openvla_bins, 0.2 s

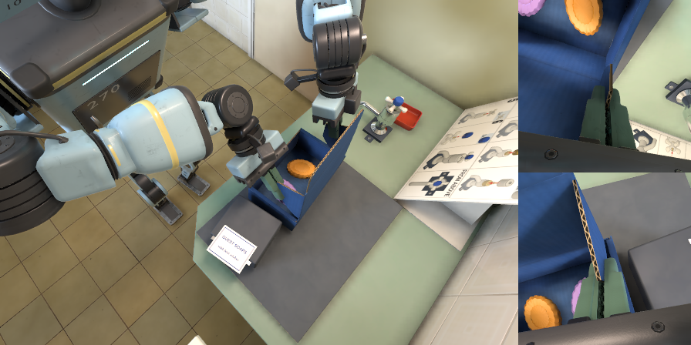R 44 41 566, 48 74 47, -68 66 -33, 3. L 170 -93 605, 22 56 80, 52 -76 39, 2. Base. Camera 672, 3 -43 -90

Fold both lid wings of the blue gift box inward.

123 128 136 111 148 117 12 121 125 135 112 149 119 10 128 128 128
